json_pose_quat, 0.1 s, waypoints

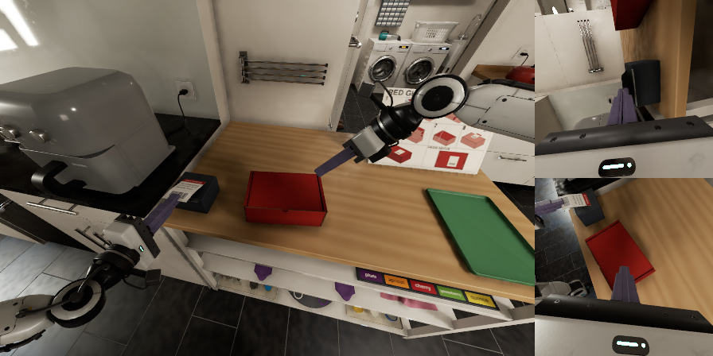R 505 -145 1040, 24 49 -84, 72 -67 -19, 0. L 467 263 965, 97 -20 -14, -14 3 -99, 0. Base. Head 0 45. Camera 151 0 1363, 71 0 -70, 0 -100 0
{"right": {"position": [0.505, -0.145, 1.040], "rotation": [0.189, -0.889, -0.362, -0.209], "gripper": 0.000}, "left": {"position": [0.467, 0.263, 0.965], "rotation": [0.414, -0.477, 0.587, -0.506], "gripper": 0.000}, "base": [0.000, 0.000, 0.000], "head": [-0.001, 0.781]}

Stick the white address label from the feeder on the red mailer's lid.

{"right": {"position": [0.506, -0.145, 1.040], "rotation": [0.187, -0.890, -0.358, -0.213]}, "left": {"position": [0.465, 0.264, 0.985], "rotation": [0.426, -0.465, 0.572, -0.524]}, "head": [-0.004, 0.780]}
